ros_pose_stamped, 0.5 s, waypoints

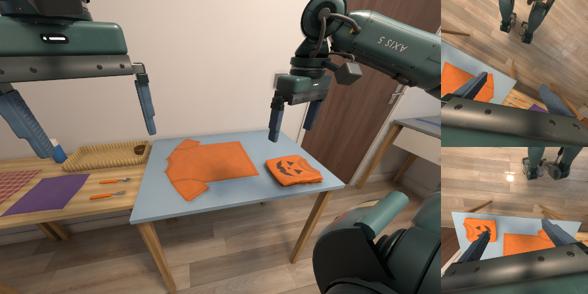R 323 -361 351, 0 0 -100, 0 100 0, 110. L 352 0 417, 0 0 -100, 0 100 0, 110. Base. Head -29 32. Camera 107 -43 516, 74 -42 -53, -49 -87 0
right_pose: {position: {x: 0.3228, y: -0.3605, z: 0.3511}, orientation: {x: 0.000, y: 1.000, z: -0.001, w: 0.001}}
right_gripper: {position: 0.1100}
left_pose: {position: {x: 0.3521, y: 0.0003, z: 0.4170}, orientation: {x: -0.001, y: 1.000, z: -0.001, w: 0.001}}
left_gripper: {position: 0.1100}
base: {forward: 0.0000, left: 0.0000, turn_left: 0.000}
head: {pan: -0.514, tilt: 0.554}

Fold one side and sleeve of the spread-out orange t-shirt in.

right_pose: {position: {x: 0.3232, y: -0.3612, z: 0.3508}, orientation: {x: 0.000, y: 1.000, z: 0.000, w: 0.000}}
left_pose: {position: {x: 0.3525, y: -0.0007, z: 0.4166}, orientation: {x: -0.001, y: 1.000, z: -0.001, w: 0.000}}
base: {forward: 0.0925, left: -0.0764, turn_left: -0.118}
